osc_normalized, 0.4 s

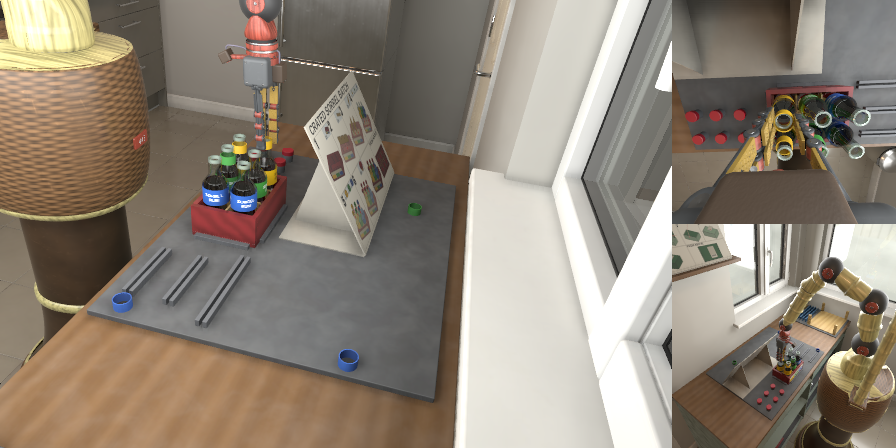R 488 2 192, 5 0 -100, -10 -100 0, 30. Base. Camera 747 -1034 649, -7 84 -53, 99 14 9

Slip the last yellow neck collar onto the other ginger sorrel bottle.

[0.002, -0.001, -0.063, 0.000, 0.000, 0.000, 0.62, 0.000, 0.000, 0.000]
